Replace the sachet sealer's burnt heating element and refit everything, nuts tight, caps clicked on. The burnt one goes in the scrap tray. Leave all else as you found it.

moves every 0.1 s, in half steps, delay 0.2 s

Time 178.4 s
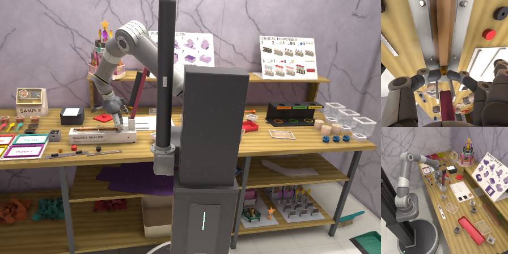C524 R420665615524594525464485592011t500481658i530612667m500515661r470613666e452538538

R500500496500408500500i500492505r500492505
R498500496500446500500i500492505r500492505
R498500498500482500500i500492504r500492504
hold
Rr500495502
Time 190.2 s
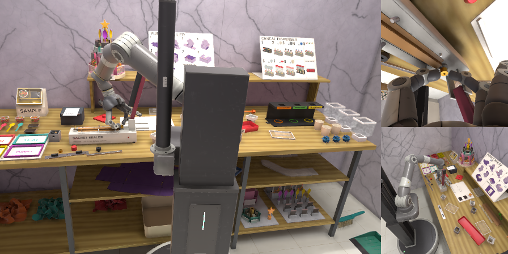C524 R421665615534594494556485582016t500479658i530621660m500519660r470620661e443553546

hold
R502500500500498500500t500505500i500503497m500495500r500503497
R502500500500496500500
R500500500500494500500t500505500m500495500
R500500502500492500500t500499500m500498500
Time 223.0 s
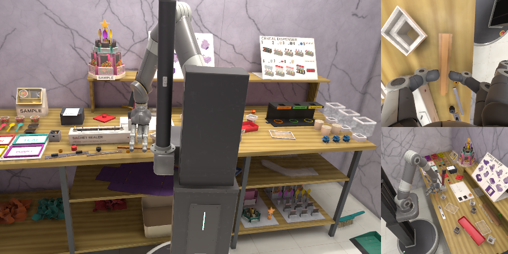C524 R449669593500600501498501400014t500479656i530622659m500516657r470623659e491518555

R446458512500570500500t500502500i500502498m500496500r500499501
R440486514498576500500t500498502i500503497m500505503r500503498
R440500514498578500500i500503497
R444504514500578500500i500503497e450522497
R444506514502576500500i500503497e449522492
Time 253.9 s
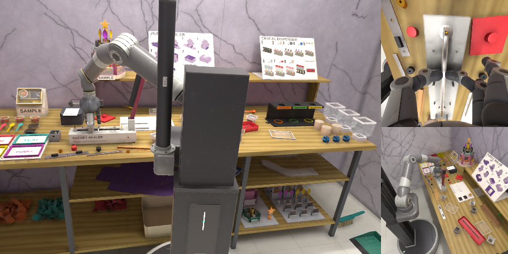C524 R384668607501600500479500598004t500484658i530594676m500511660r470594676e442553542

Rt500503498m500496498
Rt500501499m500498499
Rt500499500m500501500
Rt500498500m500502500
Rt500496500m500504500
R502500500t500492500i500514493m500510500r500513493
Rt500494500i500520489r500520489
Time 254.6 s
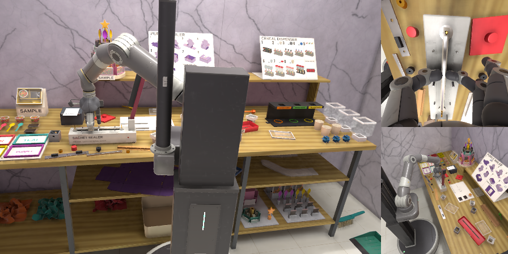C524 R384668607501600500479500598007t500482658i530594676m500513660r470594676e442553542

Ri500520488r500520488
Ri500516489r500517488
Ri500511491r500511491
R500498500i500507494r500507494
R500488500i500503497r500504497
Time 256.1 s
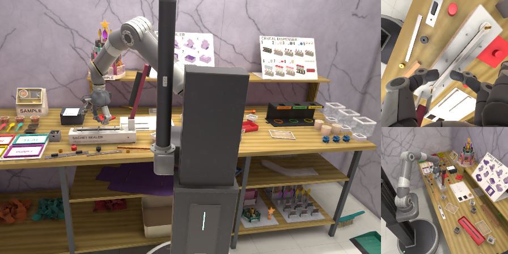C524 R400658603500600500419500558022t500476658i530625657m500522660r470625657e457535543

R560498486498424500500e547466511
R560496488498424500500
R562496489500424498500
R560496486500426498500
R560496486498426500500
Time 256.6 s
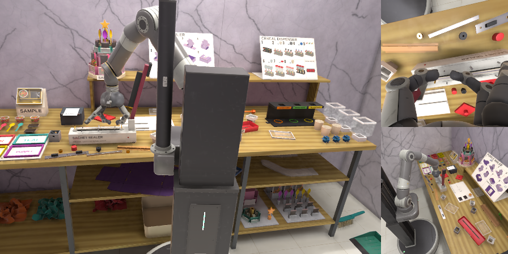C524 R415657600500600500400500494022t500476658i530625657m500522660r470625657e468527545

R560496488498424500500
R562498489500424500500
R560498486500424500500e542478499
R560498488500426498500
R558502488500426498500
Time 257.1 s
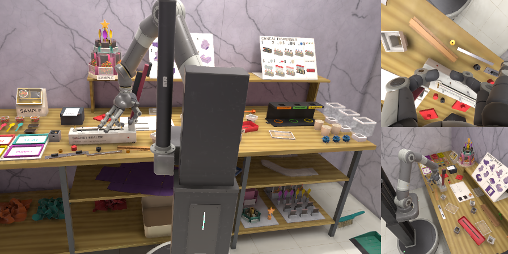C524 R432656596499600500431500428022t500476658i530625657m500522660r470625657e482519547

R560510488500426500500
R556536488498430500500
R547566489498440498500
R527584495500464500500
R508586497500488500500
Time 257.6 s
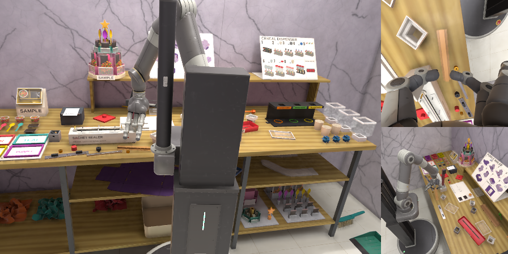C524 R448662593500600500494500400022t500476658i530625657m500522660r470625657e492515549

R502564498e460532532
R500540500
R500516500
hold
hold
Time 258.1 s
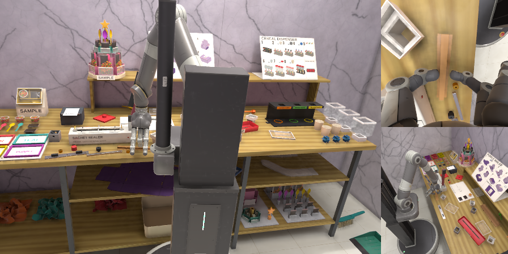C524 R450679592500600499505499400022t500476658i530625657m500522660r470625657e484523559

hold
hold
R500510500
R498520500
R498524502
R498520500
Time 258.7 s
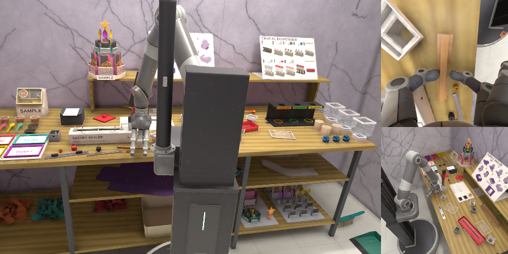C524 R450681592500600499504499400022t500476658i530625657m500522660r470625657e483524560

R500512500
R500502500
hold
hold
Rt500504500m500495500
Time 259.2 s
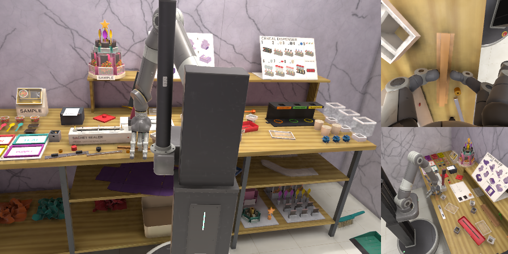C524 R450684592500600499504499400022t500476658i530625657m500522660r470625657e481526563

R500500502t500505500
Rm500495500
Rt500504500m500494500
Rt500503500m500495500
Rt500503500m500494500
Rt500500499i500499501m500498498
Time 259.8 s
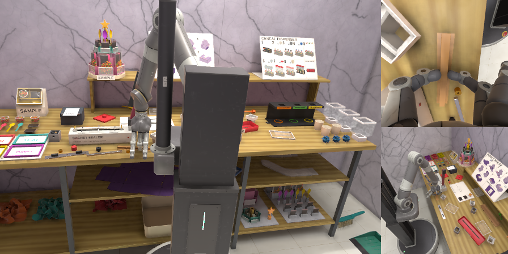C524 R450684593500600500504499400011t500481658i530625657m500516660r470625657e481526563

Ri500496504m500498498r500497502
Ri500495504r500496503
Rt500502499m500497499r500495504
R502500500r500494505
hold
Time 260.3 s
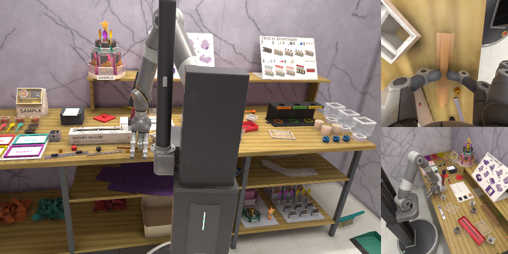C524 R450684593500600500504500400010t500481658i530621660m500514660r470622659e481526563

hold
R500488500
R500472500500502500500
R500446500i500504496r500499501
R500422500500500500500
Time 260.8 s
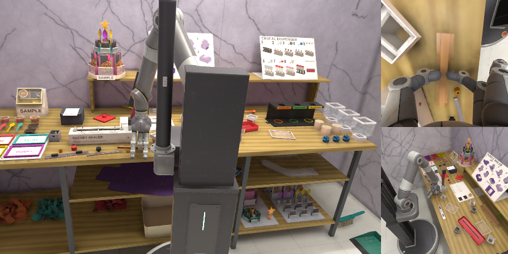C524 R450683593500600499504499400008t500481658i530614666m500513660r470616664e482526562

R498400500
R498386500500504500500e556454432
R494380501500510500500e552460429
R486380502498516500500
R477384508498530498500
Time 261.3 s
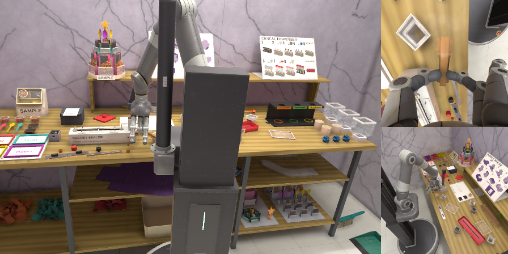C524 R450660593500600500502500400008t500482658i530613667m500513660r470615665e494514549

R467390510498544498500
R455410511500560500500
R446434512500572500500
R442462514498576498500
R442486516498578498500
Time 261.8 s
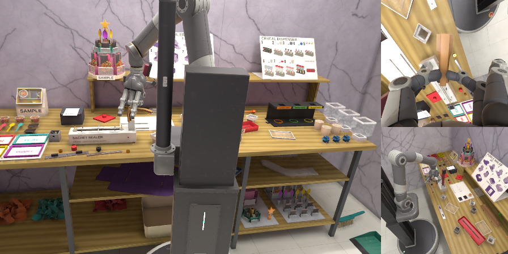C524 R442630595499600500468500405008t500482658i530613667m500513660r470615665e504509536

R442506516500578500500
R442516514500576502500
R442524512500576502500
R442530512500576500500e442526514
R444532514500576500500
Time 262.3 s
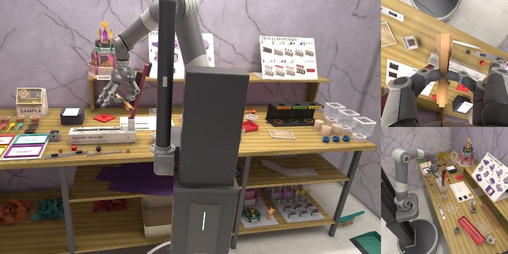C524 R426626599500600500412500453008t500482658i530613667m500513660r470615665e493513541

R442532512502576500500
R444534514502576500500
R444534512502576502500
R444532514502576502500
R444532514500576502500
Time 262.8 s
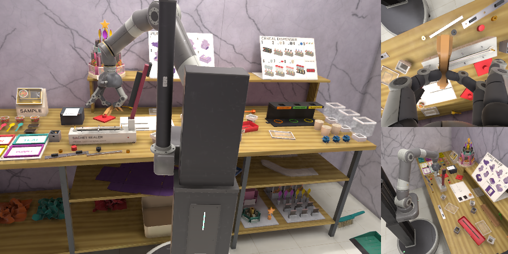C524 R409636603501600500405501533008t500482658i530613667m500513660r470615665e474523546

R444532514500576502500e442544498
R444532514502574502500
R449530510502568502500
R457526509500558502500
R471518509500542500500
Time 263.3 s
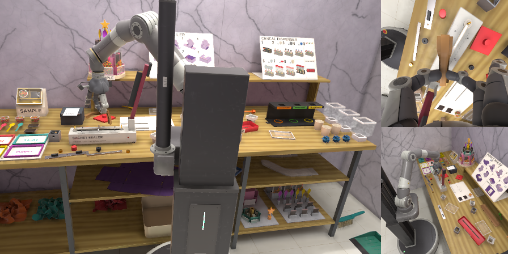C524 R394644606500600500446501584008t500482658i530613667m500513660r470615665e461533546

R481510504502526500500
hold
R500500500500502502500
R500500500500500502500
R502500502
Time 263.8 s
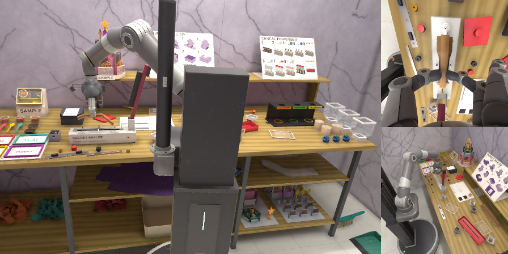C524 R387648608501600500479500598008t500482658i530613667m500513660r470615665e453540546

hold
R500498500
hold
hold
R502500500
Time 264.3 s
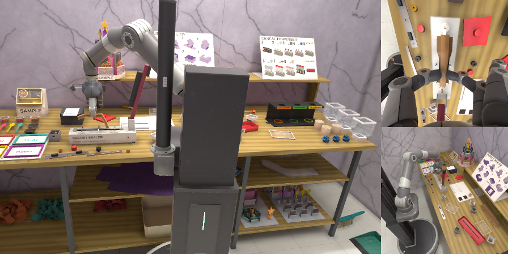C524 R387648608500600500479500598008t500482658i530613667m500513660r470615665e454540546

hold
R500504500
R500510498
R500520498
R500530498
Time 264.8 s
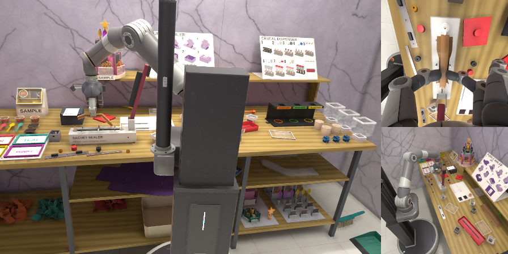C524 R387649608500600500479500598008t500482658i530613667m500513660r470615665e454540546

R500540498
R500544500
R500540500
R502536500
R502530500
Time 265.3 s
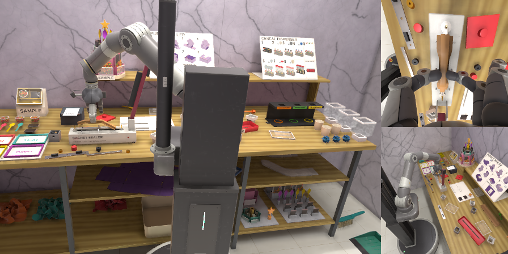C524 R387658608500600500479500598008t500482658i530613667m500513660r470615665e451543548

R500522500
R500512498
R500506498
hold
hold
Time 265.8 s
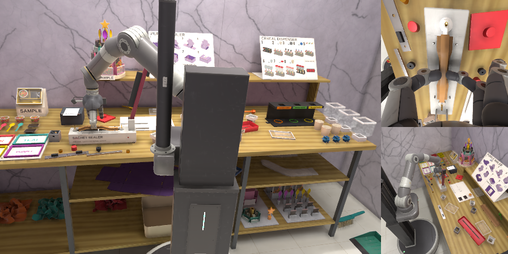C524 R387665608500600500479500598008t500482658i530613667m500513660r470615665e449546549

Ri500505496m500499500
Rt500501500i500502499
Rt500499500i500501500m500501500
Rt500497500m500502500
Rt500496500m500504500
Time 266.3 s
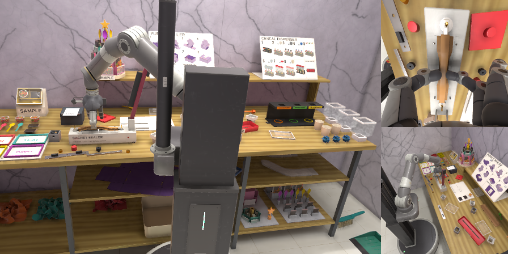C524 R387665608500600500479500598007t500482658i530613666m500513660r470615665e449547549

Rt500495500m500506500r500501500
Rt500496500i500506495m500508500r500505496
Rt500497500i500507495r500507494
Ri500505496r500505496
R502500502i500505495r500508493
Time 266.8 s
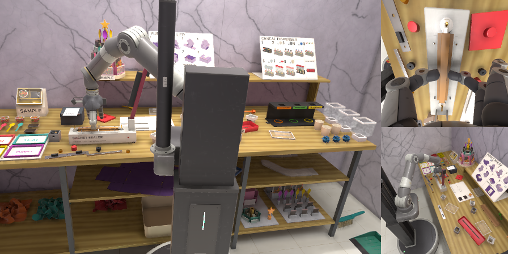C524 R387665607500600500479500598019t500477658i530613667m500519660r470617664e449547549

Ri500507494r500505496
Rr500504496
Rr500502498
R500498498i500501499
hold
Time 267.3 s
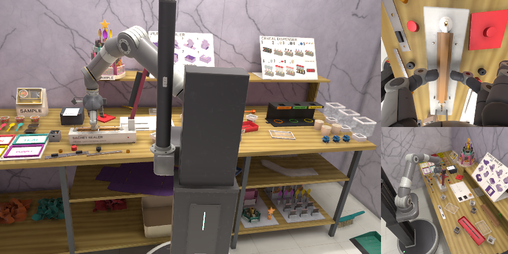C524 R387666608500600500479500598024t500475658i530624658m500522660r470623658e449547549

hold
R500500500
R500494500t500502499m500498499
R500482500t500503499i500499501m500495498r500496504
R506474497500492500500t500501500i500502498m500499500r500499500
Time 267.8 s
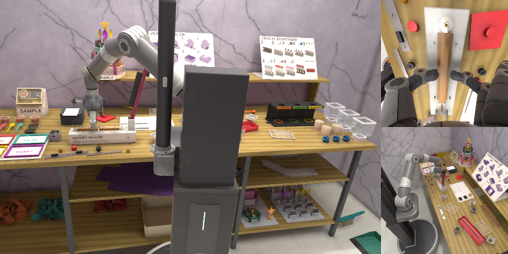C524 R387665608500600500479500598024t500475658i530623659m500522660r470624657e449546549

R519472488502476502500m500501501r500501499
R536484482503456506500
R551504475503440506500i500503497
R558518470505430507500
R558524468507428507500e548456503
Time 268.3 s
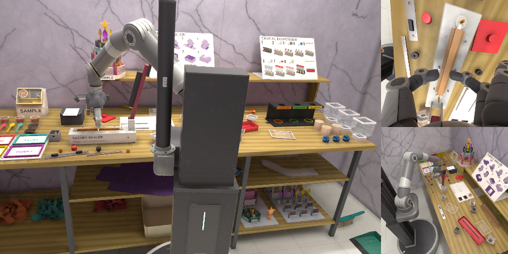C524 R394661604496600502449497586021t500476658i530622659m500521660r470625657e458536548

R558522468509428507500e546462505
R560524468509428507500
R560524468511428505500
R560522468514428504500
R558524468514428504500
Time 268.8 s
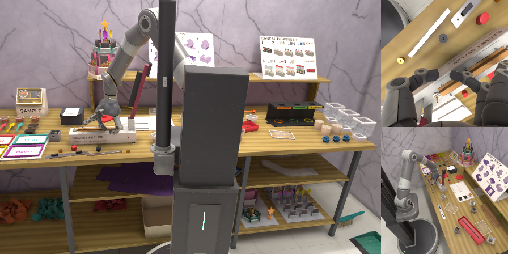C524 R409667596487599505408487538021t500476658i530622659m500521660r470625657e469527550

R558524468514428504500
R560524470516430504500
R560524470518430504500
R555522472518434502500
R549520473516442502500
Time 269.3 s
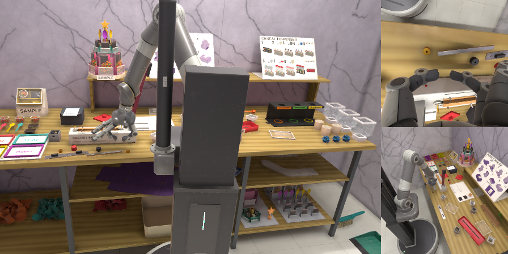C524 R426674586478597508410483460021t500476658i530622659m500521660r470625657e484521556

R537516478512456501500
R526510487508472501500
R513506493504484500500
hold
R502500500
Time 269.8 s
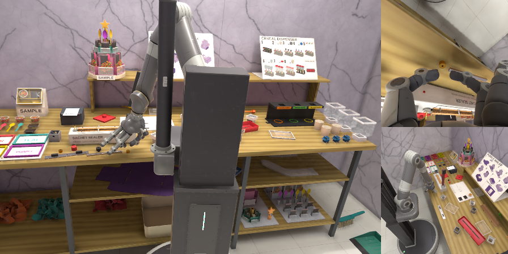C524 R435678581473596509432488428021t500476658i530622659m500521660r470625657e489521559

hold
hold
hold
R498512502
R498524504
R498528502
